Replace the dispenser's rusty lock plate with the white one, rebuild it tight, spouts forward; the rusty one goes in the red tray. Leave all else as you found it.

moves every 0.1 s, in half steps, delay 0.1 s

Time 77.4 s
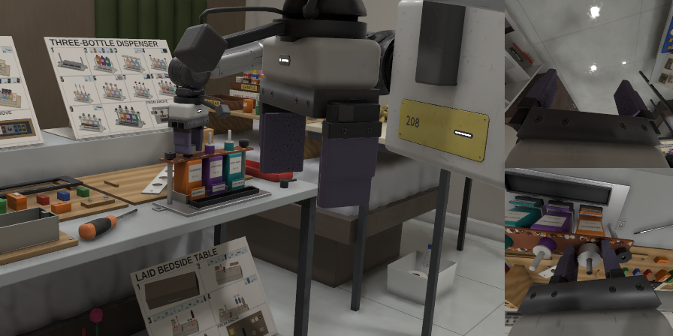C513 R465570579500600500439500421040e530509626 L511530361500600500463500593094e589497340

R500500500500616500500
R500500500500616500500
R500500500500616500500e499506502
R500500500501618498500
R500498500501618498500
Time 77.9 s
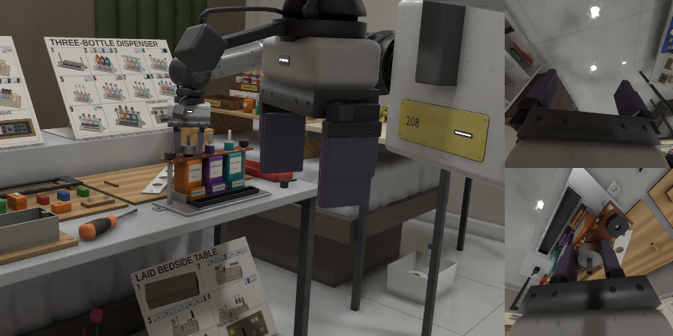C513 R465570579500600500401500514040e530509626 L511530361500600500463500593094e589497340

R500500500500616500500
R500500500500616500500
R500500500500616500500
R500500500500616500500
R500500500500616500500
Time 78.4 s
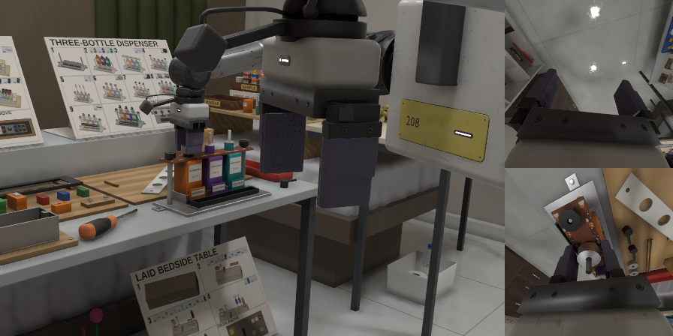C513 R465570579500600500462500592040e530509626 L511530361500600500463500593094e589497340

R500500500500616500500
R500500500500616500500
R500500500500610500460
R500500500500570500500
R500500500500528500500
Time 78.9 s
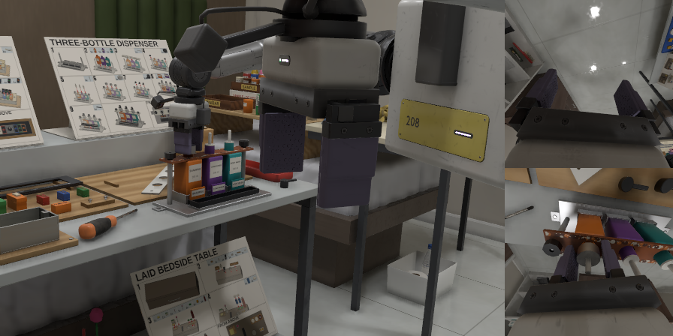C513 R465570579500600500551500586040e530508626 L511530361500600500463500593094e589497340

hold
hold
hold
R500500500500492500500
R500500500500454500500
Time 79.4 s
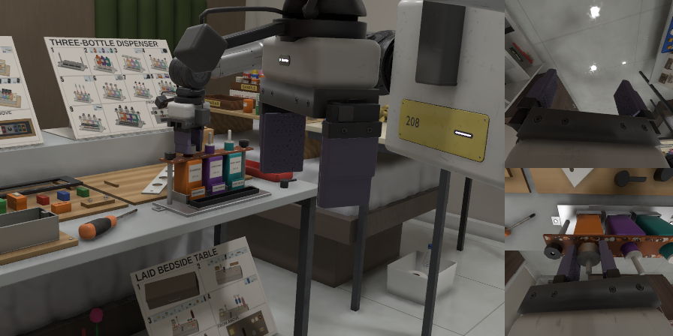C513 R465570579500600500551500586033e530508626 L511530361500600500463500593094e589497340

R500500500500410500500
R500500500500388500500e499506502
R500500500500384500500
R500500500500384500500
R500500500500384500500
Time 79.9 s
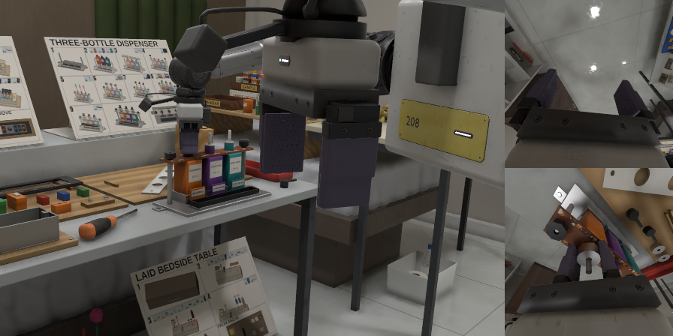C513 R465570579500600500471500596033e530509626 L511530361500600500463500593094e589497340

R500500500500384500500
R500500500500384500500
R500500500500382500500
R500500500500384500500
R500500500500384500500
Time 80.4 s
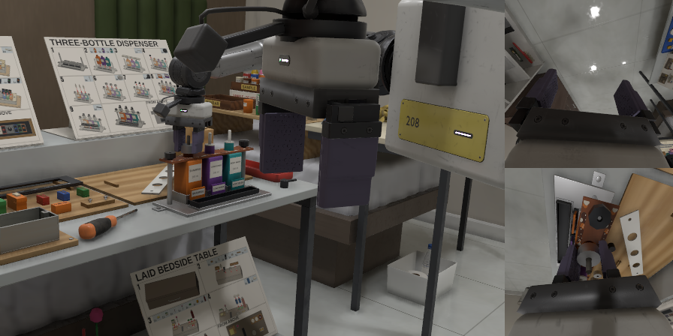C513 R465570579500600500401500513033e530509626 L511530361500600500463500593094e589497340

R500500500500384500500
R502500501500382500500
R503500499500382500500
R503500499501384498500e499506502
R500500500501384498500
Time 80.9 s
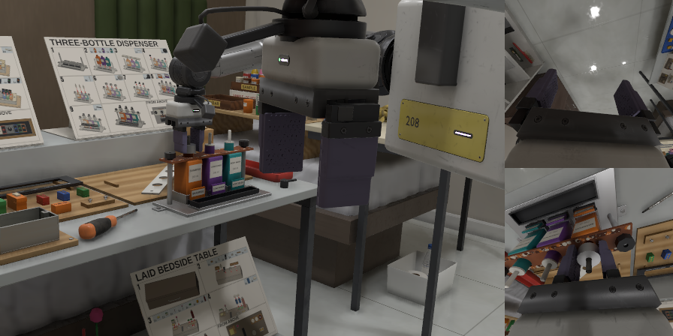C513 R465569579500600500439500421033e530509626 L511530361500600500463500593094e589497340

R502500501501384498500
R502500501500382500500
R502500501500382500500
R502500501501392498510
R502500501501430498507
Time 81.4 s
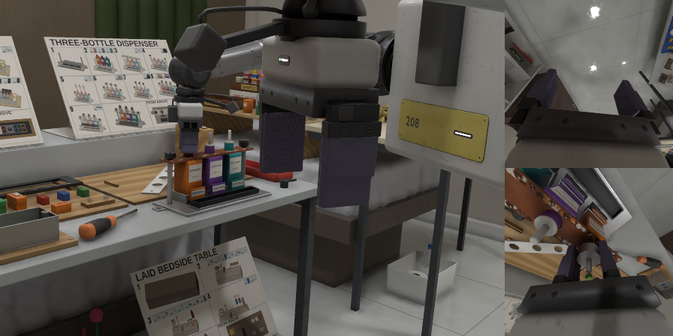C513 R465569579500600500537500407033e530509626 L511530361500600500463500593094e589497340

hold
R500500500500496500500
hold
hold
hold
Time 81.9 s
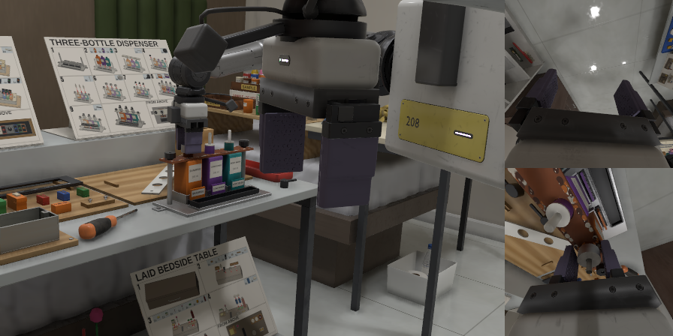C513 R465569579500600500547500412040e530509626 L511530361500600500463500593094e589497340

hold
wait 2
R500500500500546500500
R500500500500592500500
R500500500500614500500
R500500500500616500500
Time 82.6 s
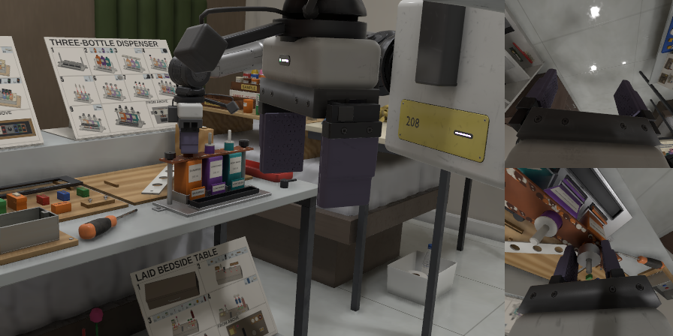C513 R465569579500600500497500400040e530509626 L511530361500600500463500593094e589497340

R500500500500618500500
R500500500500618500500
R500498500500618500500e499506502
R500500500500616500500
R500500500500616500500
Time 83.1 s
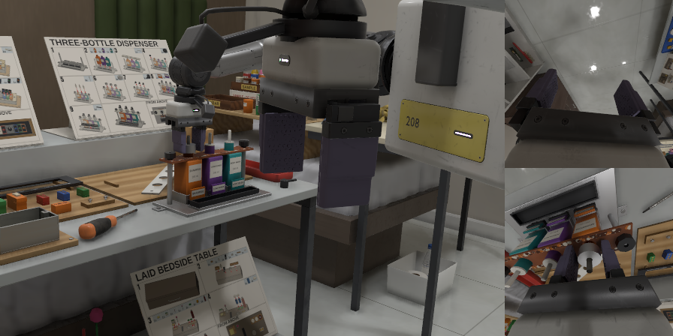C513 R465569579500600500412500453040e530509626 L511530361500600500463500593094e589497340

R502502501501616498500
R500500500501616498500
R500500500500616500500
R500500500500616500500
R500500500500616500500
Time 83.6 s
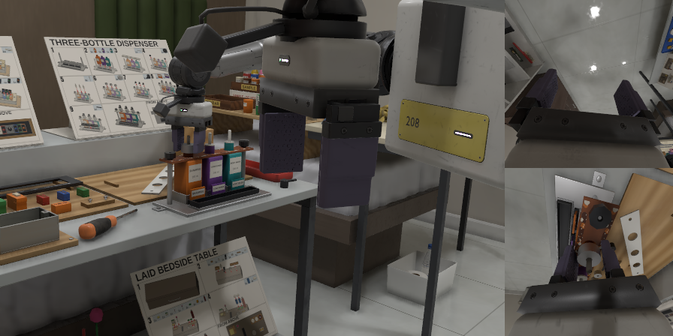C513 R465569579500600500415500552040e530509626 L511530361500600500463500593094e589497340

R500500500500616500500
R500500500500616500500
R500498500500616500500
R500500500500618500500
R500500500500618500500
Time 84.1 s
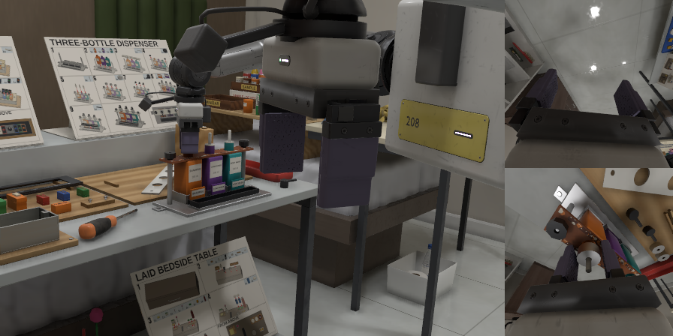C513 R465569579500600500503500600040e530508626 L511530361500600500463500593094e589497340

R500500500500610500460e499506502
R500500500500570500500
hold
hold
R500500500500500500500
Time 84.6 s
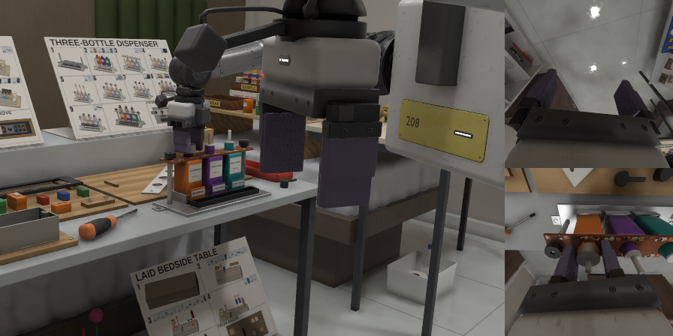C513 R465569579500600500552500585036e530509626 L511530361500600500463500593094e589497340

hold
R500500500500492500500
R500498500500454500500
R500498500500412500500
R500496500500390500500
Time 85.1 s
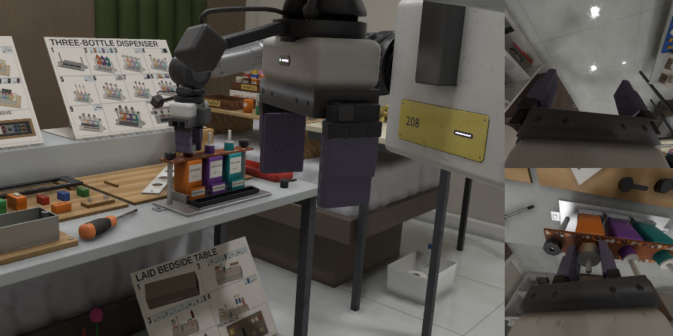C513 R465569579500600500523500597033e530509626 L511530361500600500463500593094e589497340

R500496500500386500500
R500494500500386500500
R500494500500384500500
R500494500500386500500
R500494500498386499500
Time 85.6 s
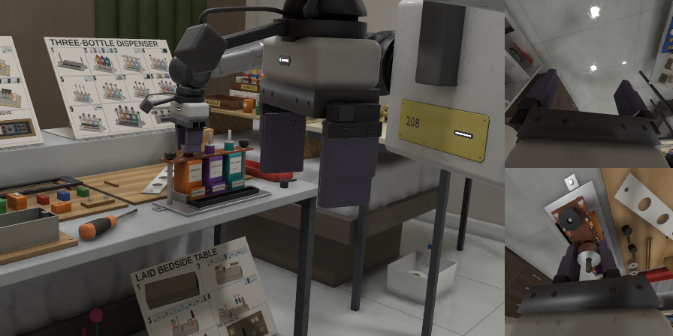C513 R465569579500600500429500570033e530508626 L511530361500600500463500593094e589497340

R500494500498386499500
R500494500500384500500
R500494500500384500500
R500494500500384500500e499506502
R500494500500386500500
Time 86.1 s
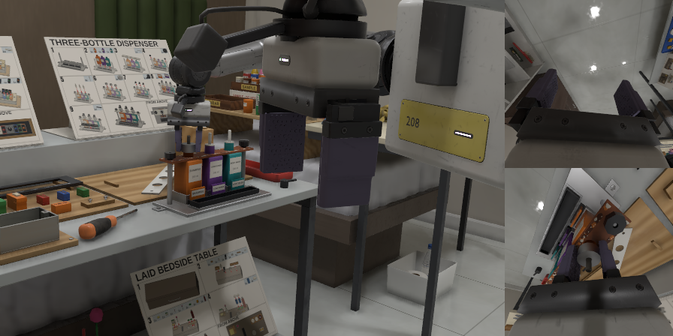C513 R465569579500600500403500475033e530509626 L511530361500600500463500593094e589497340

R500494500500384500500
R500494500500384500500
R502494501500386500500
R502494501500386500500
R502496501501392498500
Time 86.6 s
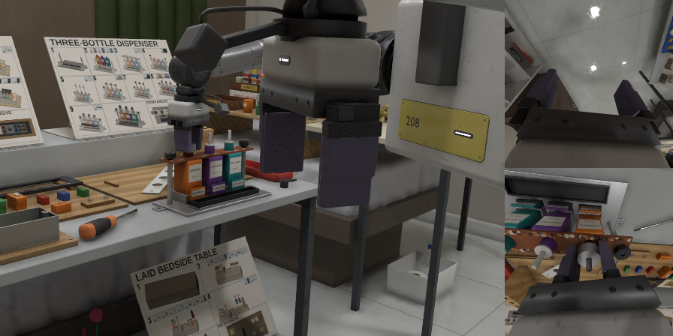C513 R465568579500600500462500407033e530509626 L511530361500600500463500593094e589497340

R500500500501430498500
hold
hold
hold
R500488500
R500474500
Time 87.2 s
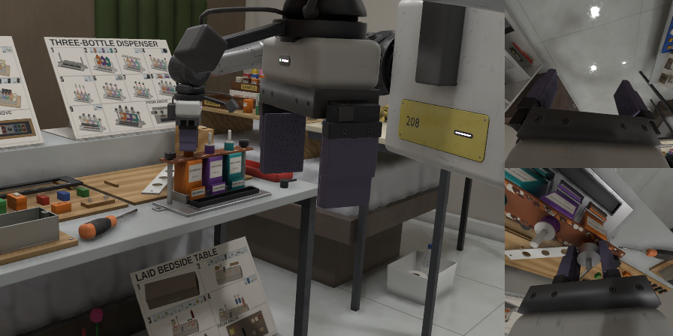C513 R465568579501600500503500400033e530509626 L511530361500600500463500593094e589497340

R500450500
R500434500500502500500
R500446500500508500500
R501472503498516499500
R499490516500526500500
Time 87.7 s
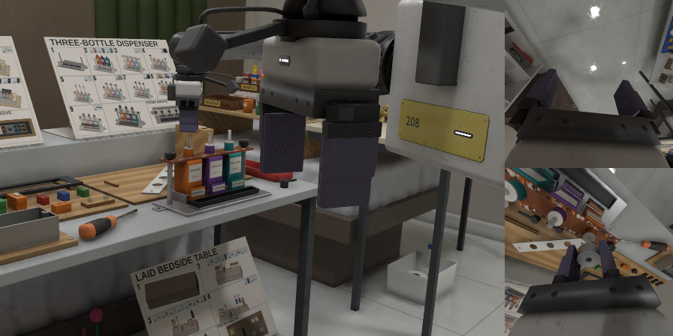C513 R465556579500600500499500400033e531507627 L511530361500600500463500593094e589497340

R499496532500534500500e516500508
R498500563500542500500e530492509
R496500589500546500500
R497502611500548500500
R495498617502546501500
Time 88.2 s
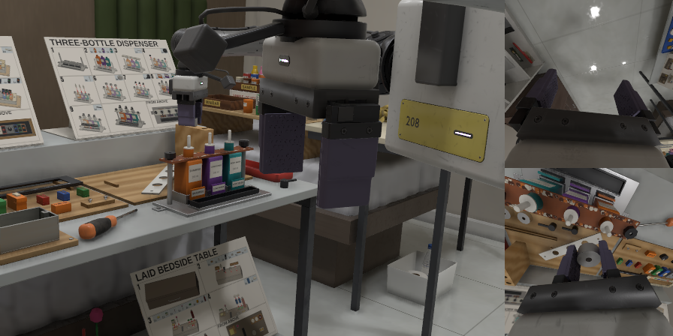C513 R464555594501600500465500406033e539504629 L511530361500600500463500593094e589497340

R497500618502540501500
R497500618500532500500
R496502620500520500500
R497506618502512501500
R498528609503506499500
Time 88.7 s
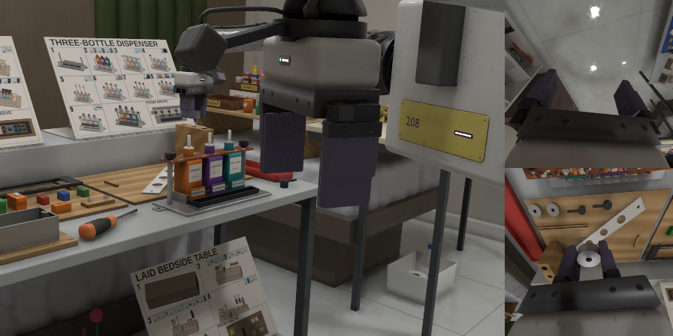C513 R463555622500600499440499420033e544501630 L511530361500600500463500593094e589497340

R497554592
R497588562
R498608534
R500620512
R502620501
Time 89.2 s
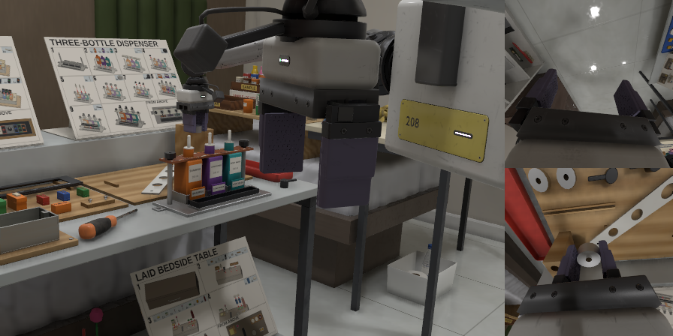C513 R463575643501600500438500422033e538505629 L511530361500600500463500593094e589497340

R499608497
R499590497
R500560500
R500532500
R500514500
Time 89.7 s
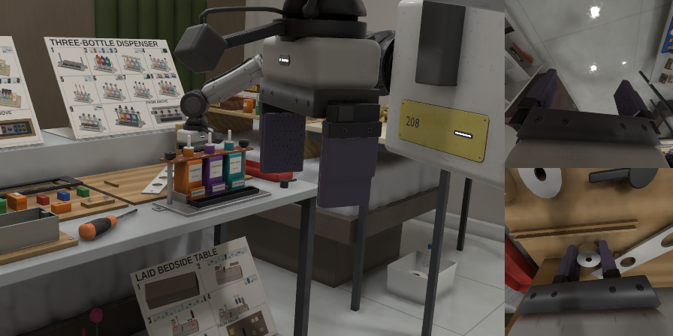C513 R463597643501600500438501422033e532511627 L511530361500600500463500593094e589497340

hold
hold
R501502498500500500510
R501502498500500500509
hold
hold
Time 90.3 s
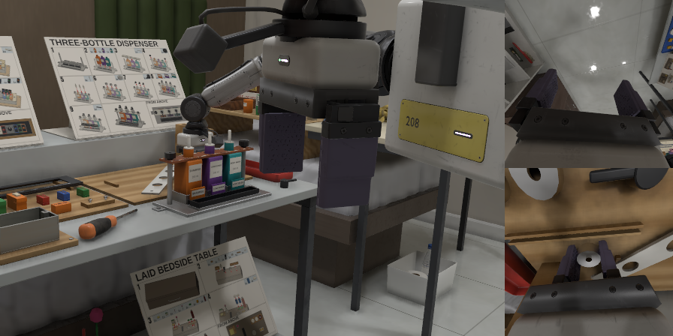C513 R463598643501600500438501421041e531511627 L511530361500600500463500593094e589497340

R500498500
R499488502
R499472502
R500438500
R500406500500506500500e538476512
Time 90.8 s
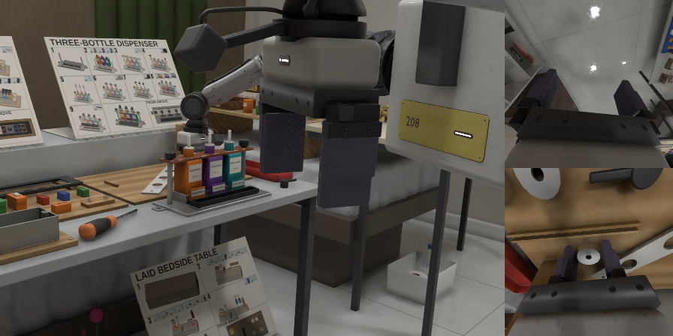C513 R463595643501600500438501421042e534509628 L511530361500600500463500593094e589497340

R500382500500534500500
R501378498500568500493
R509388494500596500500
R513404487500612500500
R522438481498620499500
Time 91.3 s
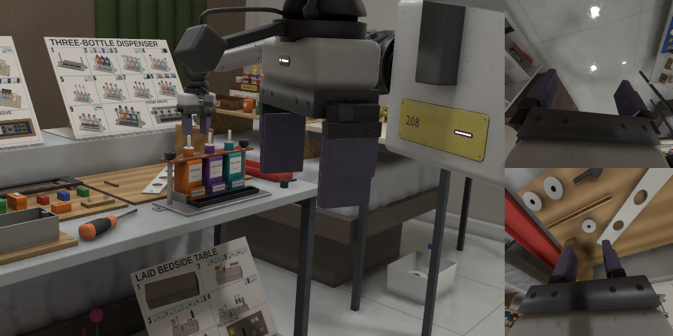C513 R464566642500600500407500463042e544501630 L511530361500600500463500593094e589497340

R528470475498622499500
R537492467500622500500e536478503
R546498460500622500500e543478503
R552500455500620500500
R556500452498616499500
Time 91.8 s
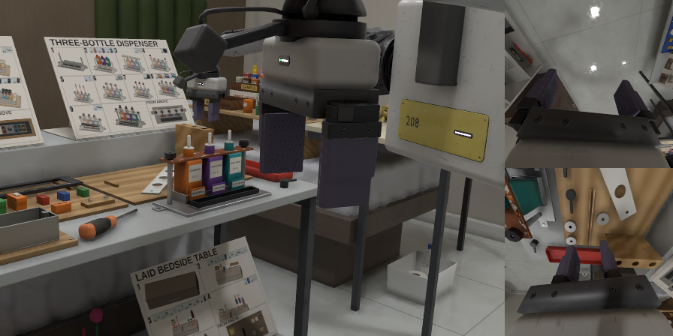C513 R473559634500600501424500565035e554495631 L511530361500600500463500593094e589497340

R557500451498616499500
R558500449498616499500
R555502450500616500500e544470494
R551502452500618500500
R544500459500622500500
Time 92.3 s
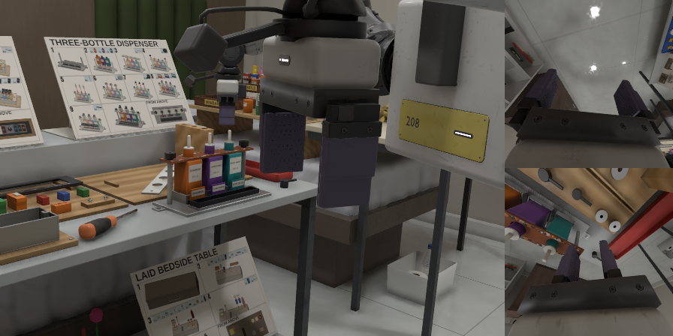C513 R487559621500600501518499598035e565486629 L511530361500600500463500593094e589497340

R540500466500622500500
R530500474499622502500
R522500481497622501500e513478491
R515500488498622499500e506482494
R509500494500618500500e500482493
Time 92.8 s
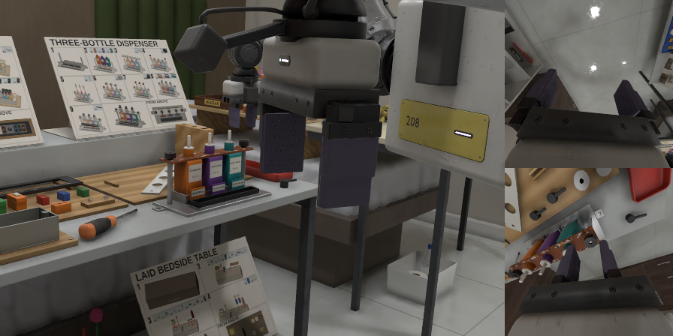C513 R495560614500600500592500539035e569479627 L511530361500600500463500593094e589497340

R504500498500598500500e497484493
R501504498500570500500
R500524500500540500500
R498548499
R499558497
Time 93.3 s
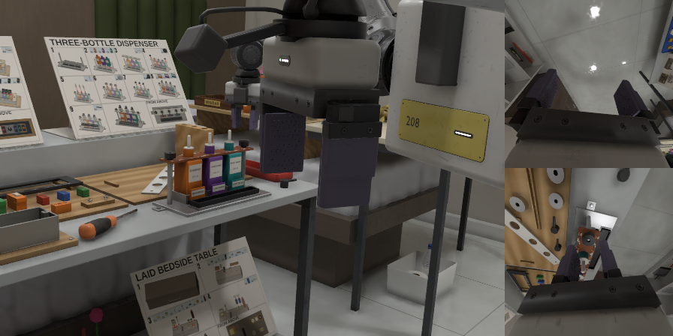C513 R497563613500600500593500464035e566477626 L511530361500600500463500593094e589497340

R501550498
R502532501
R499514502500500500465
R499504502
hold
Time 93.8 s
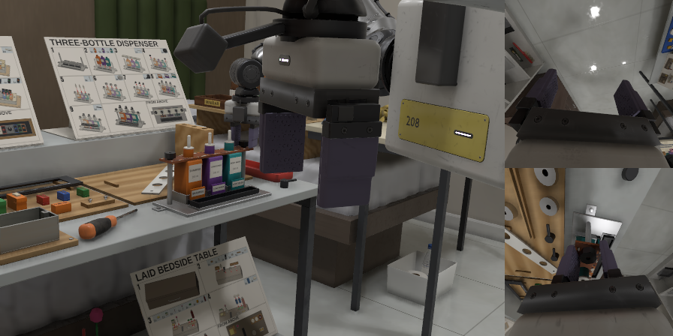C513 R497572613500600500593500464035e562480627 L511530361500600500463500593094e589497340

hold
hold
hold
hold
hold
R501500498500452500500
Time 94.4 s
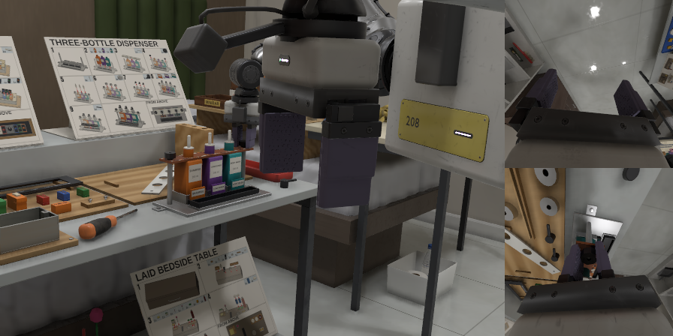C513 R496572613500600500593500464023e562480627 L511530361500600500463500593094e589497340

R501500498500404500500e507510504
R501500498500380500500
R503500499500380500500
R503500499500380500500e510510504
R503500499500380500500
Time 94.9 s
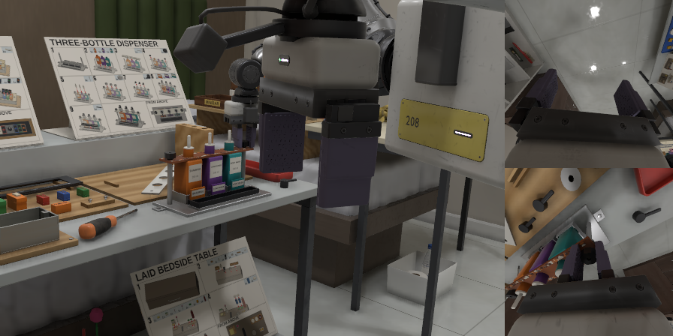C513 R496572613500600500588500548023e563481628 L511530361500600500463500593094e589497340

R503500499498380499500
R503500499498380499500
R503500499498380499500e505510503
R503500499498380499500
R503500499498380499500
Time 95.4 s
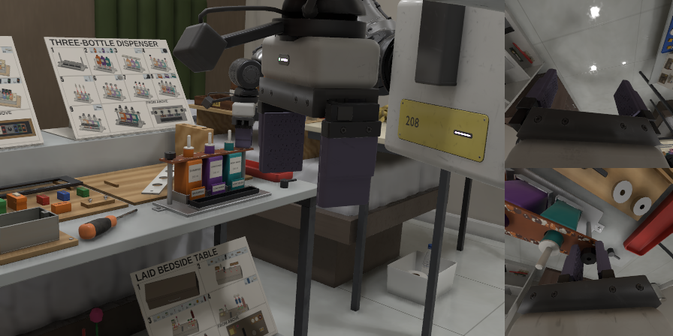C513 R496572613500600500489500599023e565484629 L511530361500600500463500593094e589497340

R503500499498380499500e510508504
R502500501498380499500
R502500501498380499500
R502500501498380499500
R502500501498380499500e505510503
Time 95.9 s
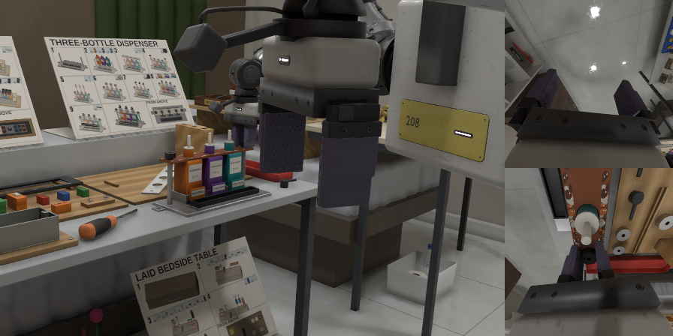C513 R496572613500600500407500537023e566486629 L511530361500600500463500593094e589497340

R502500501500380500500
R502500501501380498500
R502500501501380498500e503508502
R502500501501380498500
R502500501500380500500
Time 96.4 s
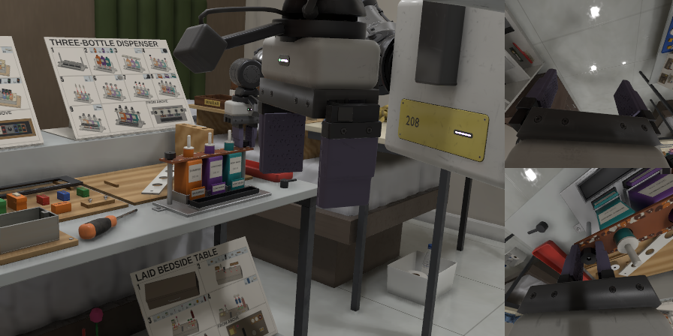C513 R497572613500600500423500436023e567488630 L511530361500600500463500593094e589497340

R502500501500380500500
R502500501500380500500e503508502
R502500501500386500510
R500500500500426500509
hold
